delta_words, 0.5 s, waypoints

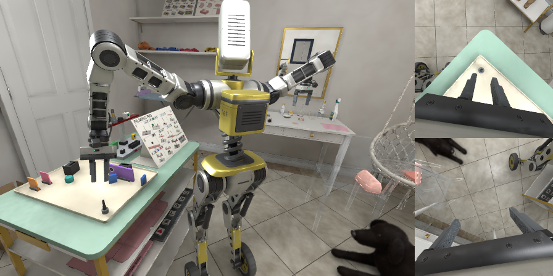R 641 222 1246, 0 100 0, -91 0 -41, 110. L -383 416 587, 8 92 -38, -98 0 -20, 32. Base. Camera 560, 2 37 93, 100 -4 0

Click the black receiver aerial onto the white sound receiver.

R up 1 tipaway 0 L right 7 down 49 near 21 tipnear 1 B500500500
